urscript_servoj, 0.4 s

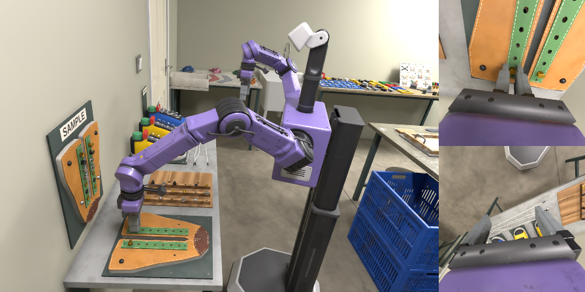R joints 155 62 68 122 3 -133 109, 325 -224 318, 0 0 -100, 0 100 0, 94. L joints 134 31 -8 79 -3 -60 16, 534 483 36, 1 0 -100, -28 96 -1, 16. Torso joints 718. Base. Camera 141 1113 707, 19 -87 -45, -97 -25 8
servoj([2.6986, 1.0804, 1.1829, 2.1301, 0.0465, -2.3215, 1.9059]) # right
rq_move(0) # right
servoj([2.3470, 0.5353, -0.1376, 1.3721, -0.0451, -1.0473, 0.2831]) # left
rq_move(212) # left
set_torso([0.718])
set_base([0.000, 0.000, 0.0000])

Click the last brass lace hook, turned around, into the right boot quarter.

servoj([2.6966, 1.0776, 1.1832, 2.1279, 0.0452, -2.3202, 1.9048]) # right
servoj([2.3257, 0.5387, -0.1319, 1.3649, -0.0477, -1.0322, 0.2766]) # left
rq_move(255) # left
